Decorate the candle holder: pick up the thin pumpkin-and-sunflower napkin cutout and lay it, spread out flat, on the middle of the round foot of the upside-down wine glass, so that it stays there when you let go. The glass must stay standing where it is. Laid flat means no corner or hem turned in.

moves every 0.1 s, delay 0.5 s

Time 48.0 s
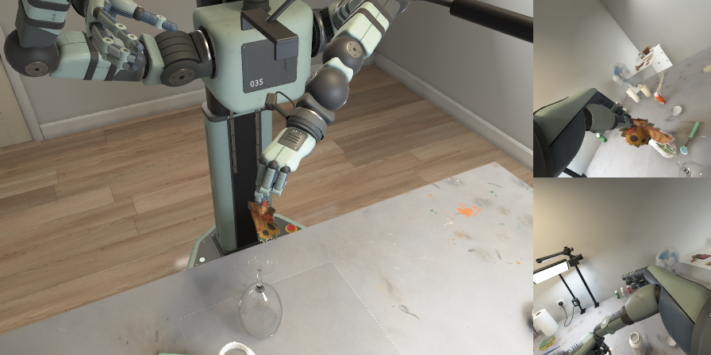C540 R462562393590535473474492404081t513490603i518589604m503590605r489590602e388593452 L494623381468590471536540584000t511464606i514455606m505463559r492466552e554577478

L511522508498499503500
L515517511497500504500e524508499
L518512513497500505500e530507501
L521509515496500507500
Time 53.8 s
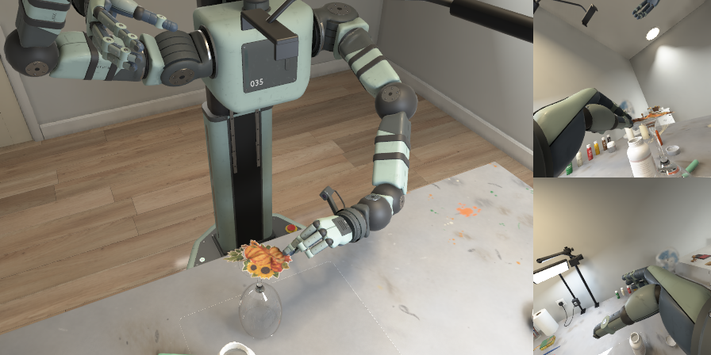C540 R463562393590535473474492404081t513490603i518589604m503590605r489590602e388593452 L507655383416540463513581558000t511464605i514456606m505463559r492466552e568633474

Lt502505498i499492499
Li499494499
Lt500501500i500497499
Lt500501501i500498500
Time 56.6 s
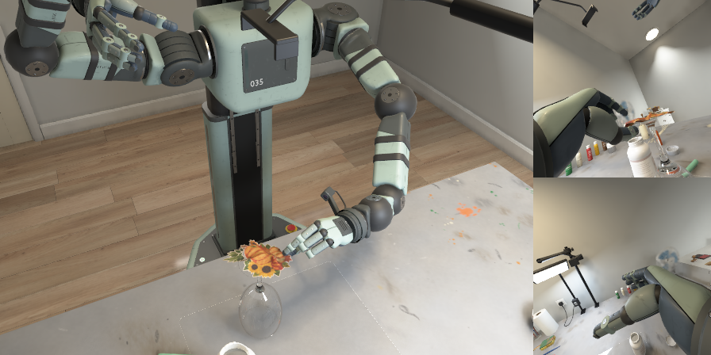C540 R463562393590535473474492404081t513490603i518589604m503590605r489590602e388593452 L508655384416540463513581557015t513480605i512442606m505463562r492466555e568634474

L502499502t500502500i500498500
L505499503t500499500i500501500
L512499506t500502500i500497500
L518498508t500499500i500501500
L526496510500499498500t500503500i500497500
L531493512500497495500t500499500i500501500
L532490513500495492500t500503500i500497500
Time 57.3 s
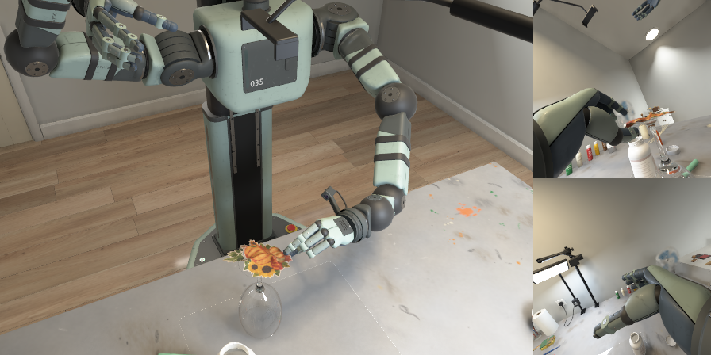C540 R462562393590535473474492404081t513490603i518589604m503590605r489590602e388593452 L508655384416540463513581557017t512481605i512440606m505463562r492466555e568634474

L530487513500494488500t500499500i500501500
L527486512500494487500t500503500i500497500
L524487510500494488500t500499500i500501500e518466514
L519490509500494490500t500503500i500498500
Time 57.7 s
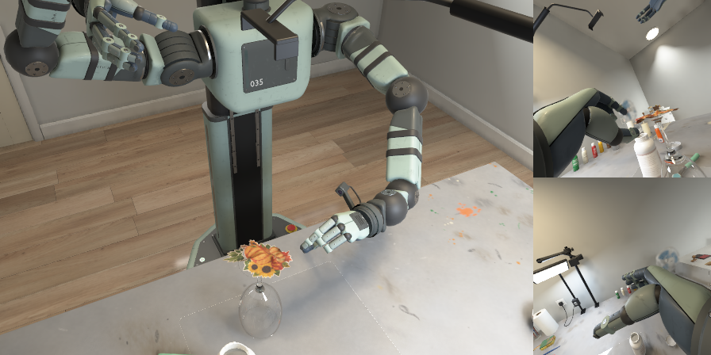C540 R463562393590535473474492404081t513490603i518589604m503590605r489590602e388593452 L517655387418542462514580558018t512482605i513439606m505463562r492466555e574631476

L516491507500495491500t500506500i500495500
L510494505t500509500i500491500
Lt500511499i500489499
Lt500511499i500489499
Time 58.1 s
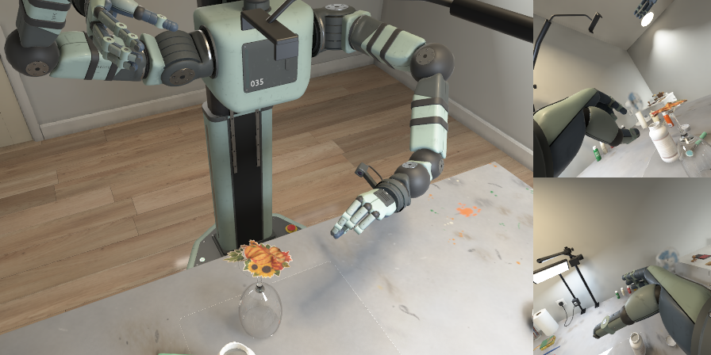C540 R462562393590535473474492404081t513490603i518589604m503590605r489590602e388593452 L531650392431557454524577560020t512483605i513438606m505463562r492466555e588611483

Lt500509500i500491500
hold
Li500498500
hold
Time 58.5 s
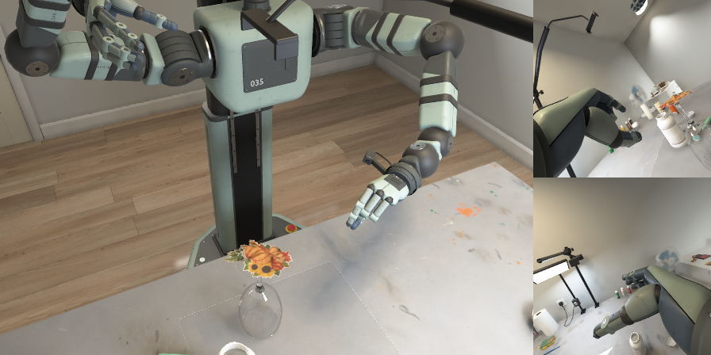C540 R463562393590535473474492404081t513490603i518589604m503590605r489590602e388593452 L536647394438562452527575561030t512490605i513432606m505463562r492466555e590604487

hold
hold
hold
hold
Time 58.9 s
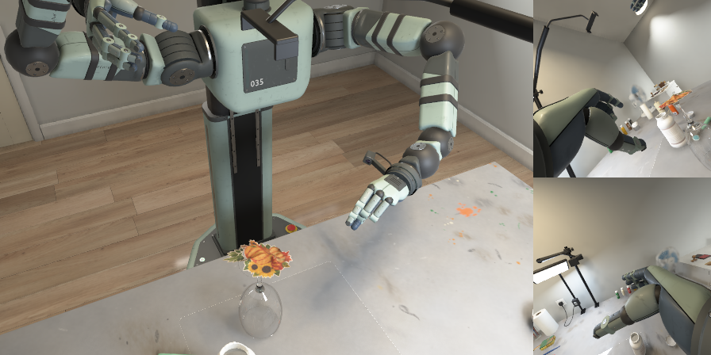C540 R463562393590535473474492404081t513490603i518589604m503590605r489590602e388593452 L536648394438562452527574561045t512500605i513421606m505463562r492466555e590604487

hold
hold
hold
hold
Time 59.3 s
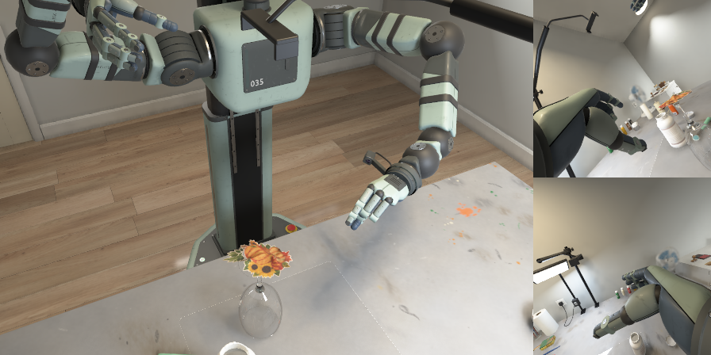C540 R463562393590535473474492404081t513490603i518589604m503590605r489590602e388593452 L536648394438562452527574561046t512500605i513421605m505463562r492466555e590604487

hold
hold
hold
hold
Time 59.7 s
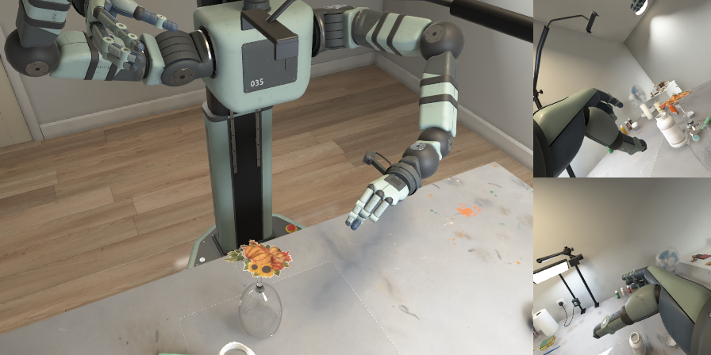C540 R463562393590535473474492404081t513490603i518589604m503590605r489590602e388593452 L536648394438562452527574561046t512500605i513421605m505463562r492466555e590604487

done
